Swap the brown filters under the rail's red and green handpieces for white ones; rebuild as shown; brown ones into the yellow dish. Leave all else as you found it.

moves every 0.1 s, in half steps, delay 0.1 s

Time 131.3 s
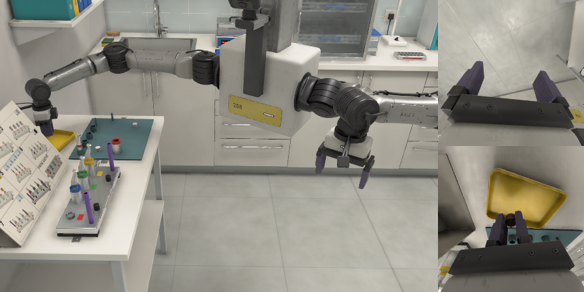C532 R335700593500600500478500598018e401637638 L572641444500600500416500555094e647612473

R501506498
hold
R500500500
R500504500
R500518500
R500534500
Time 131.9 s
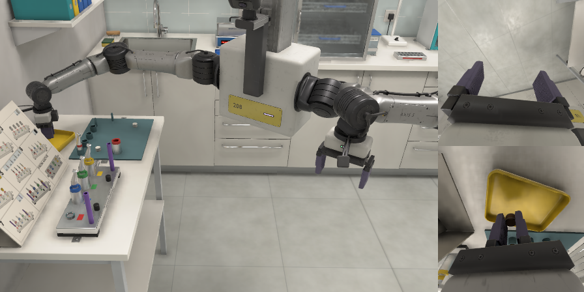C532 R335702593500600500478500598018e401637637 L572641444500600500416500555094e647612473

R500544500
R500546500
R500534500
R500520500
R500508500
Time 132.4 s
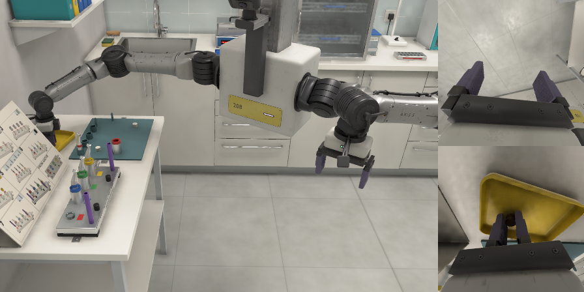C532 R335712593500600500478500598018e400640635 L572641444500600500416500555094e647612473

hold
hold
R500500500500500500514
hold
hold
hold
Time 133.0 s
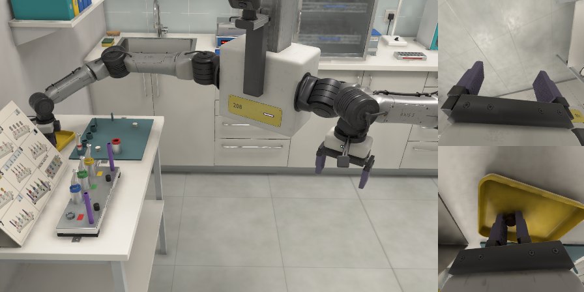C532 R335713593500600500478500598024e400640635 L572641444500600500416500555094e647612473

hold
hold
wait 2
R506480502
R516460508500500500503
R538448523
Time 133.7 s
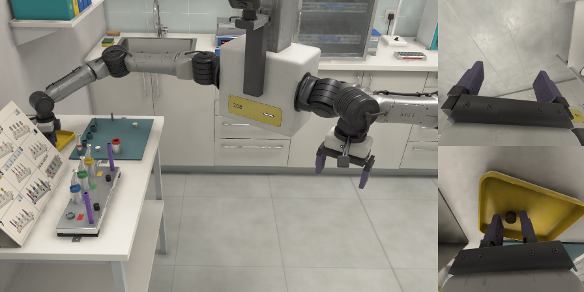C532 R336710593500600500478500598032e400640636 L572641444500600500416500555094e647612473

R562450538
R583460547
R593472550
R596480553
R595484554
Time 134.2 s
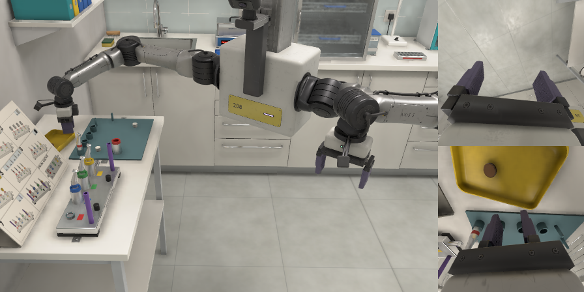C532 R354700603499600500478500598035e410636657 L572641444500600500416500555094e647612473

R594486553e569498580 Le498500499
R595486551e572504574
R598488551
R596488553
R595486554
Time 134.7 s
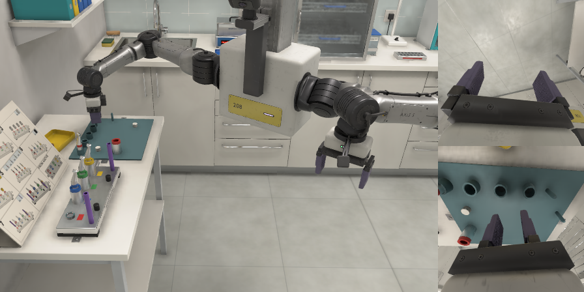C532 R379696617499600500478500598035e428635678 L572641444500600500416500555094e647612473

R595486554e588492556
R596490553e597494555
R595500551e599494549
R586520547e589492539
R569536538e571498527
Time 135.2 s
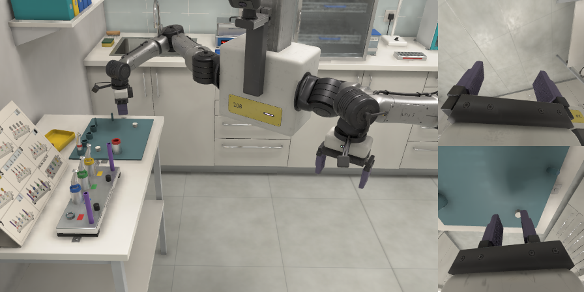C532 R403694631499600500478500598035e452633692 L572641444500600500416500555094e647611473

R542540524
R518536509
R503520503
hold
R502500501
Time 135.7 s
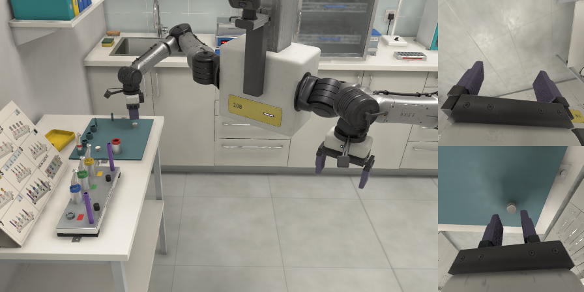C532 R411702635500600500478500598035e461633696 L572641444500600500416500555094e647612473

hold
R500500500
hold
R499508502
R499522502
R498534499
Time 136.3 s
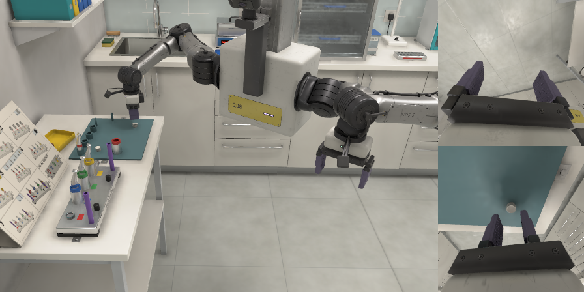C532 R411702635500600500478500598035e461633696 L572641444500600500416500555094e647612473

R498540499e490516497 Le500500500
R500538500
R500528500
R500516500
R500506500
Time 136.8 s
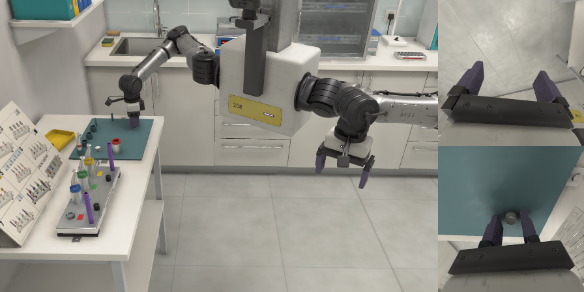C532 R411711635500600500478500598035e458636695 L572641444500600500416500555094e647612473

hold
hold
R500500500500500500465
hold
hold
hold
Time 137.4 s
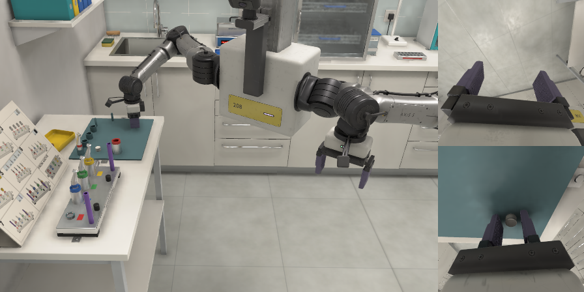C532 R411712635500600500478500598035e458636695 L572641444500600500416500555094e647612473

hold
hold
hold
hold
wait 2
R500478500
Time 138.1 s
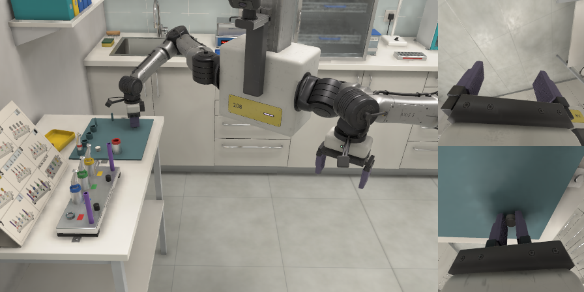C532 R411712635500600500478500598018e458636695 L572641444500600500416500555094e647612473

R500450500
R500422500e523482506 Le500500500
R500404500e525482507 Le500500500
R499392492e516478505
R496392479e495480496
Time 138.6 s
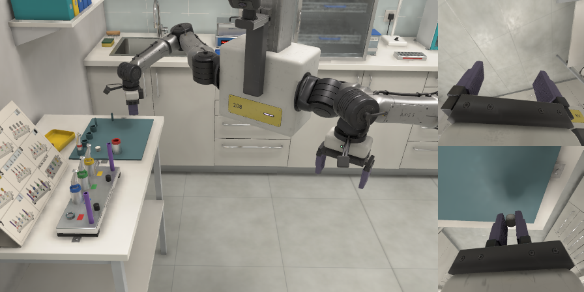C532 R411694635500600500478500598018e462632696 L572641444500600500416500555094e647612473

R491404454e463486488 Le500496503
R488422429e432492476
R485444408e405490462
R483472394e389502449
R483486388e384506437
